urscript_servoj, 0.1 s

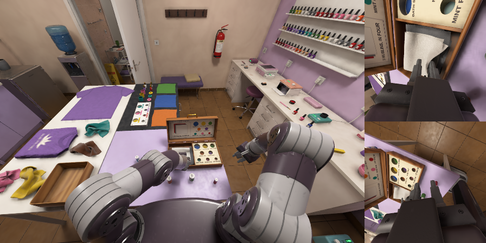R joints 38 -8 60 92 26 34 -1, 350 -348 1019, 20 15 -97, -83 -49 -25, 28. L joints -40 15 92 46 -90 21 34, 444 -32 873, 56 0 -83, -83 2 -56, 21. Torso joints 786. Base. Camera 23 -7 1664, 70 -4 -71, -6 -100 0
servoj([0.6672, -0.1415, 1.0507, 1.6144, 0.4536, 0.5958, -0.0095]) # right
rq_move(179) # right
servoj([-0.7042, 0.2631, 1.6014, 0.8012, -1.5780, 0.3682, 0.6003]) # left
rq_move(198) # left
set_torso([0.786])
set_base([0.000, 0.000, 0.0000])

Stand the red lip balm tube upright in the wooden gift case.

servoj([0.6671, -0.1450, 1.0561, 1.6118, 0.4528, 0.5961, -0.0083]) # right
servoj([-0.7229, 0.2102, 1.6144, 0.8464, -1.5714, 0.3774, 0.6117]) # left
set_base([0.000, 0.000, -0.0002])
